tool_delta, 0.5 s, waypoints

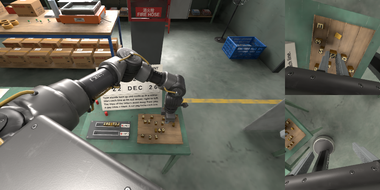R 463 348 119, 0 100 0, 88 0 -47, 110. L 146 683 377, 0 100 0, -2 0 -100, 19. Base. Head 28 50. Camera 743, 0 77 64, 100 0 0

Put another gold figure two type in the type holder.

R500499500500500500500 L294507486500500500491 B500500500 E500500
